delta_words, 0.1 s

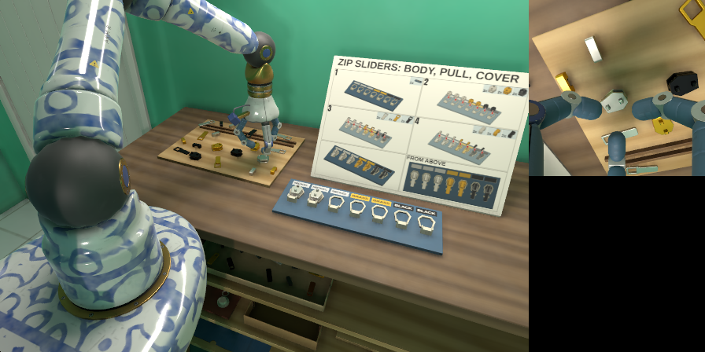R -15 448 778, 0 100 -1, -30 1 95, 33, tips 0 -24 133, 21 12 132, -21 12 132. Base. Camera 496, -1 57 82, 100 2 0

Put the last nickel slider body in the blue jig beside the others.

R down 13 near 1 tipaway 0 close 1t500500500i500500500m499500500
